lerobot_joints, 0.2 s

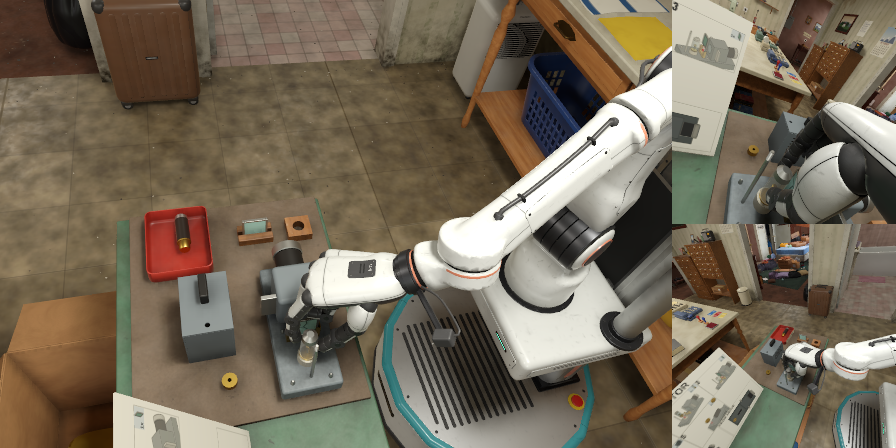R joints -19 -7 125 -69 35 84, 614 108 118, 29 7 -95, 88 -41 24, 12, tips 22 45 176, 22 91 178, 10 64 89, -15 60 80, -31 59 73. Torso joints 320. Base. Camera 760 455 893, -25 -57 -78, -96 26 11
{"j1.pos": -19.3, "j2.pos": -7.5, "j3.pos": 124.9, "j4.pos": -69.3, "j5.pos": 34.5, "j6.pos": 83.6, "grip.pos": 9, "thumb_x.pos": 21.6, "thumb_y.pos": 44.7, "thumb_z.pos": 176.1, "index_x.pos": 21.6, "index_y.pos": 91.4, "index_z.pos": 178.0, "middle_x.pos": 9.5, "middle_y.pos": 64.3, "middle_z.pos": 89.3, "ring_x.pos": -14.6, "ring_y.pos": 60.1, "ring_z.pos": 79.8, "little_x.pos": -30.9, "little_y.pos": 59.4, "little_z.pos": 72.5, "t1.pos": 320.2, "forward.pos": 0.0, "left.pos": 0.0, "turn_left.pos": 0.0}

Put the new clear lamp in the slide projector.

{"j1.pos": -19.3, "j2.pos": -7.6, "j3.pos": 125.0, "j4.pos": -69.3, "j5.pos": 34.6, "j6.pos": 83.4, "grip.pos": 11, "thumb_x.pos": 21.6, "thumb_y.pos": 43.4, "thumb_z.pos": 176.1, "index_x.pos": 21.7, "index_y.pos": 92.8, "index_z.pos": 177.9, "middle_x.pos": 9.4, "middle_y.pos": 63.7, "middle_z.pos": 89.6, "ring_x.pos": -14.9, "ring_y.pos": 60.6, "ring_z.pos": 79.4, "little_x.pos": -30.1, "little_y.pos": 59.1, "little_z.pos": 73.0, "t1.pos": 320.1, "forward.pos": 0.2, "left.pos": 0.1, "turn_left.pos": 0.0}
